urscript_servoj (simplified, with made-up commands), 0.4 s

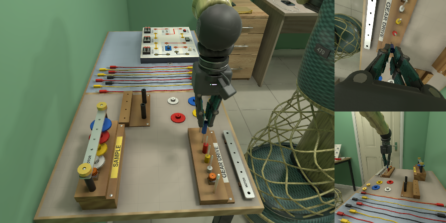R joints 111 12 71 102 -72 -72 2, 639 164 110, 0 1 -100, 99 -13 0, 11. Torso joints 552. Camera 817 577 499, -14 -75 -65, -98 18 1
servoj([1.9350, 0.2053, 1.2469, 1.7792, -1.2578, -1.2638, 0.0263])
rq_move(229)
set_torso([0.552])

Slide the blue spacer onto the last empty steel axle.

servoj([1.8987, 0.1987, 1.2213, 1.7839, -1.3012, -1.2310, 0.0424])
rq_move(255)
set_torso([0.551])
